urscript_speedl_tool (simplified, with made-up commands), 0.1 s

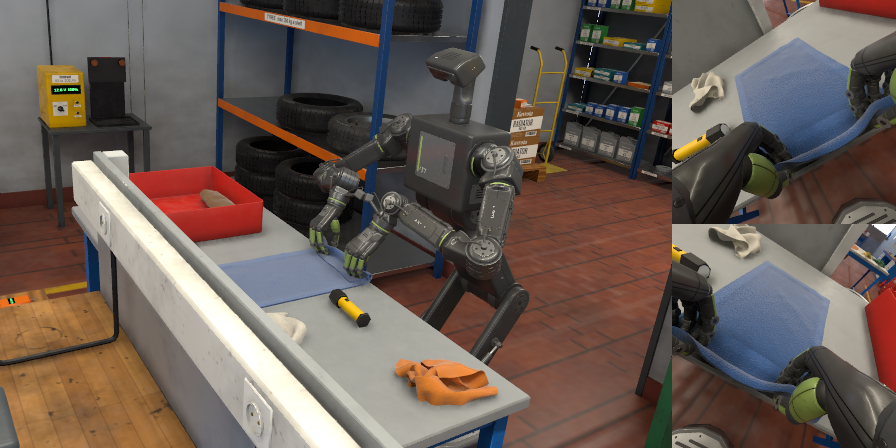R 42 799 1871, 22 97 -7, -84 15 -52, 7, tips 16 37 122, 21 57 124, 4 62 123, -12 59 121, -28 59 109. L 125 798 1747, 5 97 23, 84 -16 52, 6, tips 16 -39 122, 21 -58 124, 4 -63 124, -12 -61 121, -28 -61 109. Base. Camera 1670, 3 36 93, 100 -8 0

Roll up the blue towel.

right: speedl(in_tool([0.003, 0.005, -0.014, 0.49, 0.02, 0.08]), a=5)
right: rq_move(255)
right: set_thumb([0.002, 0.014, 0.001])
right: set_index([0.001, -0.013, 0.001])
right: set_middle([0.000, -0.015, 0.009])
right: set_ring([0.000, 0.000, 0.000])
right: set_little([0.000, 0.000, 0.000])
left: speedl(in_tool([-0.001, -0.008, -0.008, -0.55, -0.02, -0.10]), a=5)
left: rq_move(255)
left: set_thumb([0.000, -0.014, -0.010])
left: set_index([-0.009, 0.013, -0.008])
left: set_middle([0.000, 0.022, -0.003])
left: set_ring([0.000, 0.000, 0.000])
left: set_little([0.000, 0.000, 0.000])
set_base([0.000, 0.000, 0.00])
